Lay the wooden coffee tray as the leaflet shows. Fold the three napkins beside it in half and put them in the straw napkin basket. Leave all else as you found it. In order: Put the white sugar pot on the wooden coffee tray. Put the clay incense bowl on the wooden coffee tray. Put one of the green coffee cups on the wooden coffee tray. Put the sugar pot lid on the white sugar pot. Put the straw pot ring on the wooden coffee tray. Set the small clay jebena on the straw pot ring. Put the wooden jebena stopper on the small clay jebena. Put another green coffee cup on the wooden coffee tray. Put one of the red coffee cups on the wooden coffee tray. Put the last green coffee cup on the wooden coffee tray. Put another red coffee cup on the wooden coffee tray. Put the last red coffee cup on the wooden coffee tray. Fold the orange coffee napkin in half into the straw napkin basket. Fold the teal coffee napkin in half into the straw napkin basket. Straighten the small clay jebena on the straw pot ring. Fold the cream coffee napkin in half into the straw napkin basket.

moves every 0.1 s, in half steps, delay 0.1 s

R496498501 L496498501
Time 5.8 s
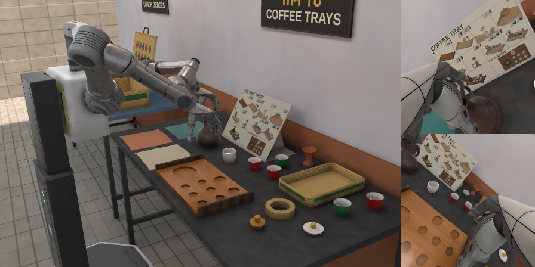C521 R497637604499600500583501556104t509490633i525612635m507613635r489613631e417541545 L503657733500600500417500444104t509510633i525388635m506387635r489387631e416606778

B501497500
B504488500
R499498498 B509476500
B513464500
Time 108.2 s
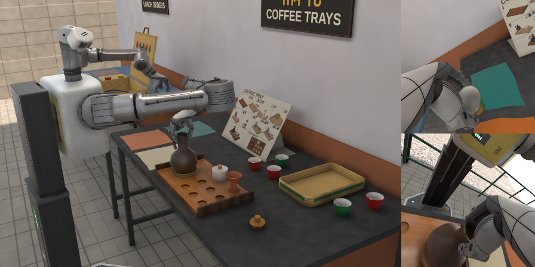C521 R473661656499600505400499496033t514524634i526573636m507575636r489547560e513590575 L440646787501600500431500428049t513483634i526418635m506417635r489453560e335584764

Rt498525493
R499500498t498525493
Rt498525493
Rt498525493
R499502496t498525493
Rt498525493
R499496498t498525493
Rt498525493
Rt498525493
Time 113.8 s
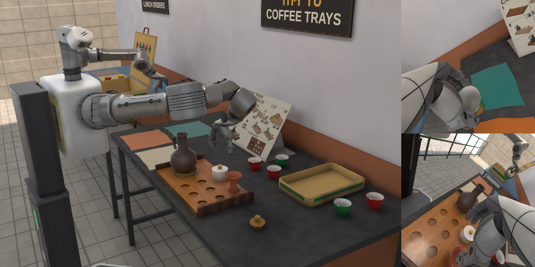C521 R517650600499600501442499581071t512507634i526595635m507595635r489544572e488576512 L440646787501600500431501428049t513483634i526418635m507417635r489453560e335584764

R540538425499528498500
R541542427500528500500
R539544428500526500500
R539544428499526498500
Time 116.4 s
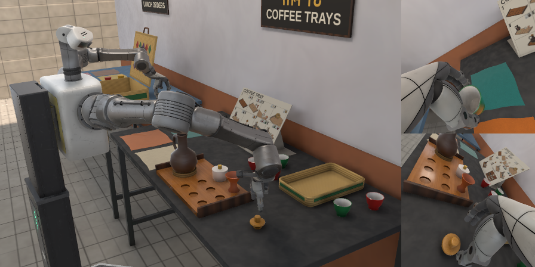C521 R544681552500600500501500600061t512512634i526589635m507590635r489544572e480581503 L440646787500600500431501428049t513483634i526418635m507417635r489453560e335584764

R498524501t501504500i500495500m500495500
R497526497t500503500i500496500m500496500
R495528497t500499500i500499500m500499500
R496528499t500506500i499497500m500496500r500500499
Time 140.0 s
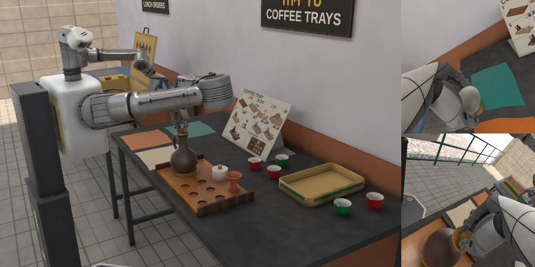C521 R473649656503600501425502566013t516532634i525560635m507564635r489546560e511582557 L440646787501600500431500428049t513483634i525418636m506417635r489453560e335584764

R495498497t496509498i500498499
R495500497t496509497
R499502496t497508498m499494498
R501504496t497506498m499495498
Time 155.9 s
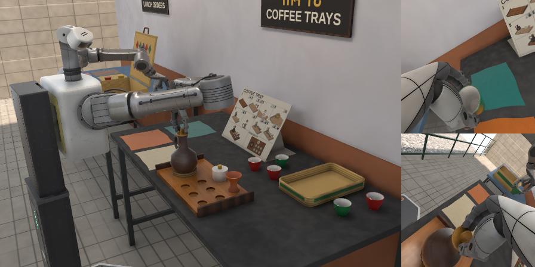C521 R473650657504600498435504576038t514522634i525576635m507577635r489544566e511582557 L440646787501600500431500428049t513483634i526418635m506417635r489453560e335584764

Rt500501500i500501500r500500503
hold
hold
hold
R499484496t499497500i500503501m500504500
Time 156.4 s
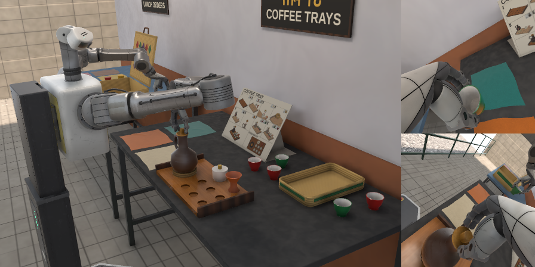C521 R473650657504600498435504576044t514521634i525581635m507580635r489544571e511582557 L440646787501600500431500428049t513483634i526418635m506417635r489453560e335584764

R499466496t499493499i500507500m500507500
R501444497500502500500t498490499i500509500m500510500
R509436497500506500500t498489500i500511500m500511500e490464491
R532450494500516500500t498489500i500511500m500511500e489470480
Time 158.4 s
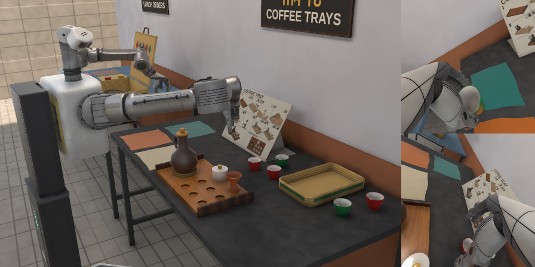C521 R528648652500600500516500599085t510500634i525601635m507601635r489544571e507582542 L440646787501600500431501428049t513483634i526418635m506417635r489453560e335584764

R577532514502532499500
R578534518502532499500 Lt501491499i499505500m501505499
R579538522501532497500e518528553
R578540526501530497500e517530558
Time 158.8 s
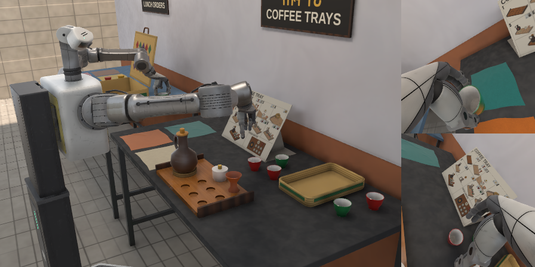C521 R545655655499600500539500592085t510500634i525601635m507601635r489544571e510587548 L440646787501600500431501428049t513483634i526418635m507417635r489453560e335584764

R577540529501528497500
R577542529499528498500
R575542528499528498500
R575542530501528497500
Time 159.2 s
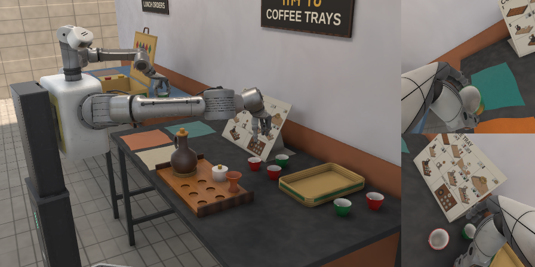C521 R562664661499600500558501582085t510500634i525601635m507601635r489544571e513594560 L440646787501600500431501428049t513483634i526418636m507417635r489453560e335584764

R573540530501528496500
R564536527501524496500
R552528523501520497500
R539520516501514497500
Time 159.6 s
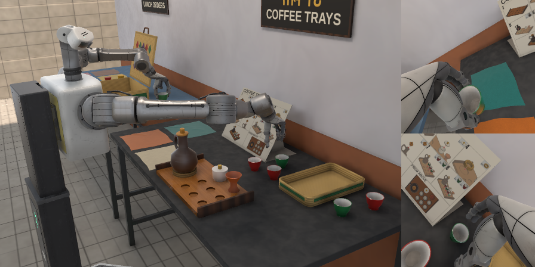C521 R577672667500600500572500569085t510500634i525601635m507601635r489544571e514602574 L440646787500600500431501428049t513483634i526418636m507417635r489453560e335584764

R527514510499510498500e494512546
R512508504499506498500e496504531
R503500503e498506520
hold
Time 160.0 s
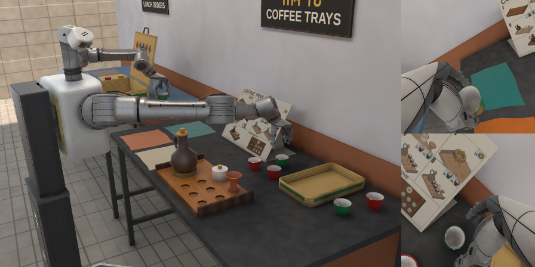C521 R584676670500600500578500563085t510500634i525601635m507601635r489544571e513605582 L440646787501600500431501428049t513483634i526418636m507417635r489453560e335584764

hold
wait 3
R497498497
hold
hold
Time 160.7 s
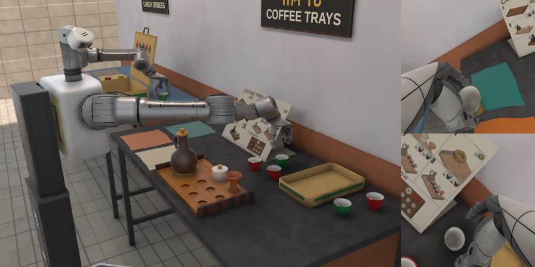C521 R584676670500600500578500563085t510500634i525601635m507601635r489544571e513605582 L440646787501600500431500428049t513483634i526418636m507417635r489453560e335584764

R500508500
R503518503
R508532504
R508540506
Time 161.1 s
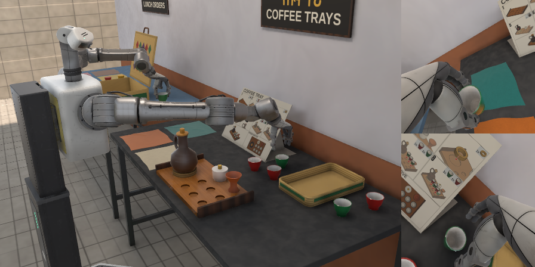C521 R584679671500600500578500563085t510500634i525601635m507601635r489544571e513607584 L440646787501600500431501428049t513483634i526418636m507417635r489453560e335584764

R508548506
R506554504502500499500
R503550501
R499542498
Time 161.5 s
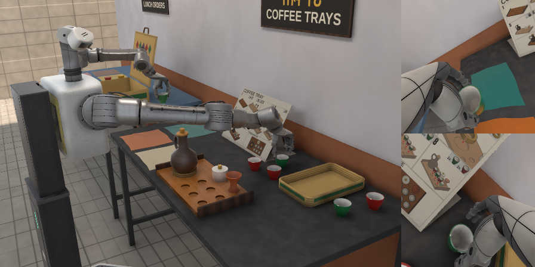C521 R586690672500600500578500563085t510500634i525601635m507601635r489544571e512614589 L440646787501600500431500428049t513483634i526418636m507417635r489453560e335584764

R499528498
R499520496
R497510497
hold
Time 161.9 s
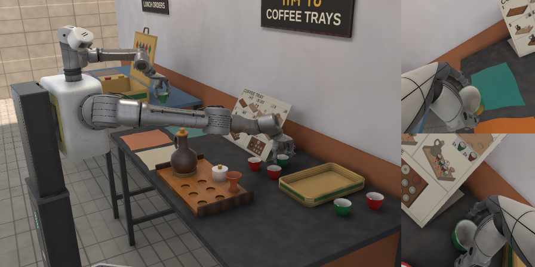C521 R587696672500600500578500563085t510500634i525601635m507601635r489544571e510619592 L440646787501600500431500428049t513483634i526418636m507417635r489453560e335584764

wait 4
R497496497
hold
hold
hold
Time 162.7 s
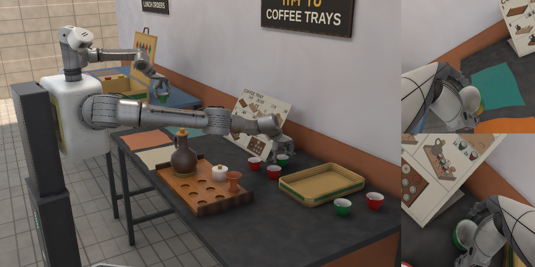C521 R587696672500600500578500563085t510500634i525601635m507601635r489544571e510619592 L440646787501600500431500428049t513483634i526418636m507417635r489453560e335584764

Rt501504500i500496500m500496500
Rt501505500i500495500m500495500
Rt501505500i500495500m500495500
Rt501505500i500495500m500495500
Rt501505500i500495500m500495500
Rt501505500i500495500m500495500
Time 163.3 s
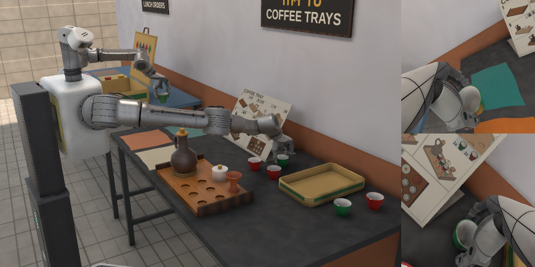C521 R587696672500600500578500563074t511506634i525595635m507596635r489544571e510619592 L440646787501600500431500428049t513483634i526418636m507417635r489453560e335584764

Rt501505500i500495500m500495500
Rt501505500i500495500m500495500
Rt501505500i500495500m500495500
Rt501504500i500495500m500495500
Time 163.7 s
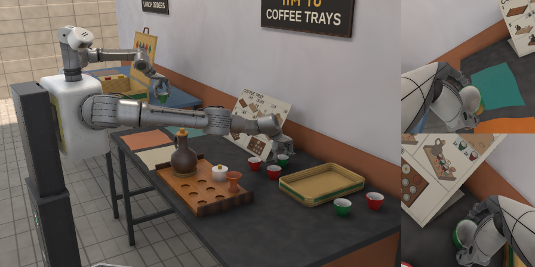C521 R587696672500600500578500563061t512512634i525589635m507589635r489544571e510619592 L440646787501600500431500428049t513483634i526418636m507417635r489453560e335584764

Rt501504500i500495500m500495500
Rt501504500i500495500m500495500
Rt500499500i500495500m499500500
Rt500504500i500499500m500499499
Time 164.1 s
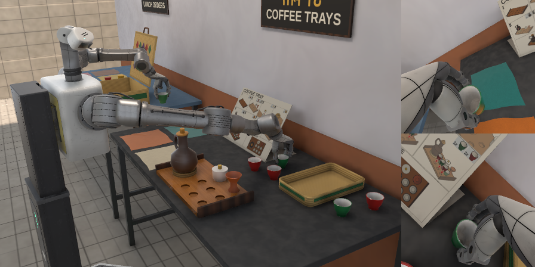C521 R587696672500600500578500563053t513515634i525584635m507585636r489544571e510619592 L440646787501600500431500428049t513483634i526418636m507417635r489453560e335584764

Rt501509500i500498500m500497499r500500497
Rt501511499m500496499
Rt501510499i500496499m500495499r500500497
Rt501509499i499495499m500494499r500500497
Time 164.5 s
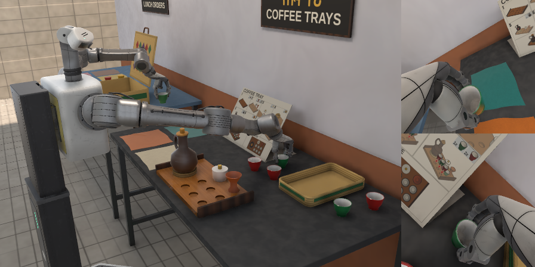C521 R587696672500600500578500563052t513516634i526584636m507585635r489544569e510619592 L440646787501600500431500428049t513483634i526418636m507417635r489453560e335584764

Rt500509499r500500497
Rt500509499r500500497
Rt501509499r500501497
hold
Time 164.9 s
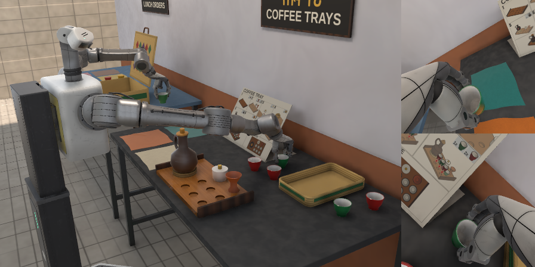C521 R587696673500600500578500563052t513516634i525583635m507584635r489544565e510619592 L440646787501600500431500428049t513483634i526418636m507417635r489453560e335584764

Rt501509499r500501497
R496488495
R496474495
R494454494t501509499r500501499e506470492
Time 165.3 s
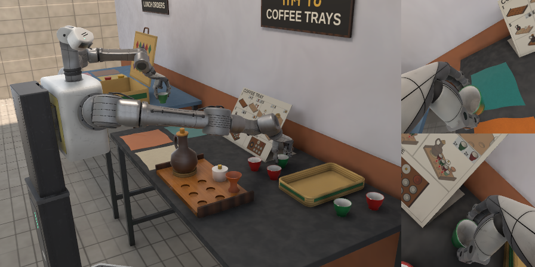C521 R587696672500600500578500563052t513516634i525583635m507584635r489545562e510619591 L440646787501600500431500428049t513483634i526418636m507417635r489453560e335584764

R491436492e511460488
R489422491500498500500e511452482
R484412489
R469414483501496502500
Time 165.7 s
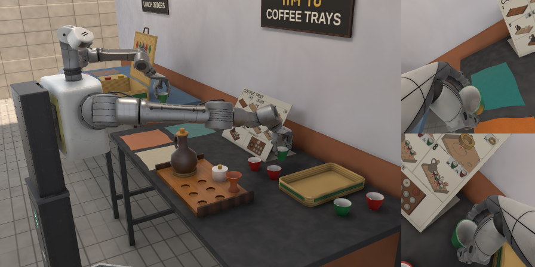C521 R585684672501600500578499563052t513516634i525583635m507584635r489546561e512610586 L440646787501600500431500428049t513483634i526418636m507417635r489453560e335584764

R449428475501492502500
R432446466501488502500 Lt503491499i499505499
R420468462499484503500e499468429 Lt503491499
R413484460499484503500e496474432 Lt503491499
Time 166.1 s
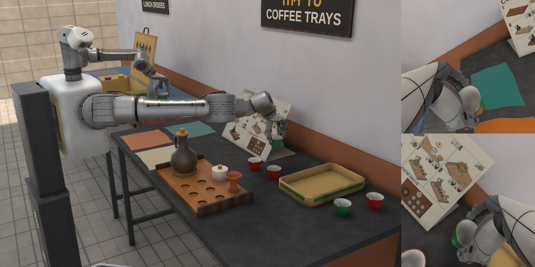C521 R576668667501600501574499567052t513516634i525583635m507584635r489546561e514600573 L440646787501600500431500428049t513483634i525418636m507417635r489453560e335584764

R411494460501484502500 Lt503491499
R411498460501482502500 Lt503490499
R410500458499482503500 Lt503490499
R411498460499482503500 Lt503490499
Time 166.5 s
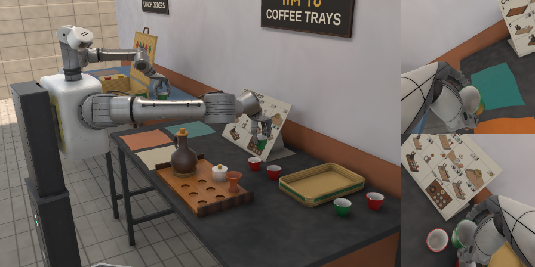C521 R558666660501600501566499575052t513516634i525583635m507584635r489546561e512596557 L440646787501600500431500428049t513483634i525419635m507417635r489453560e335584764

R409500461499484503500 Lt503491499
R411498460501484502500e485488450 Lt503491499
R411498460501482502500e484486453 Lt503490499
R411498460499482503500e483488457 Lt503490499
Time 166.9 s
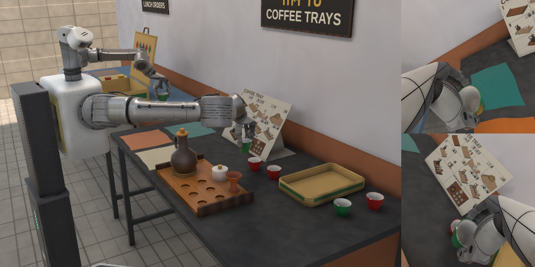C521 R540666652501600500557499582052t513516634i525583635m507584635r489546561e509595544 L440646787501600500431500428049t513483634i525419635m507417635r489453560e335584764

R411500460499482503500e483492461 Lt503490499
R411498460499482503500 Lt503491499
R411498460499484503500 Lt503491499
R408498459499484503500 Lt503490499
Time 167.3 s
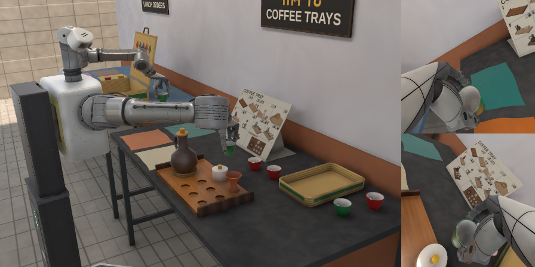C521 R521665644501600500546499589052t513516634i525583635m507584635r489546561e505592534 L440646787500600500431500428049t513483634i525419635m507417635r489453560e335584764

R411498460501482502500 Lt503490499
R423502467501484502500 Lt503490499m499504499
R445510474499490503500 Lt503491499
R460514482499492503500 Lt503491499
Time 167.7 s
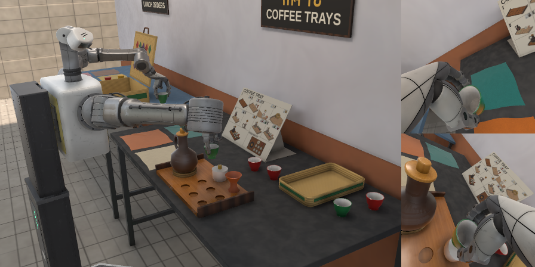C521 R504665636501600501535499594052t513516634i525583635m507584635r489546561e501592526 L440646787501600500431500428049t513483634i525419635m507417635r489453560e335584764

R468514486e498502494 Lt503490499
R468516487500494500500e503466509 Lt503490499
R473534488500494500500e510460522 Lt503491499
R480562490e513506521 Lt503491499
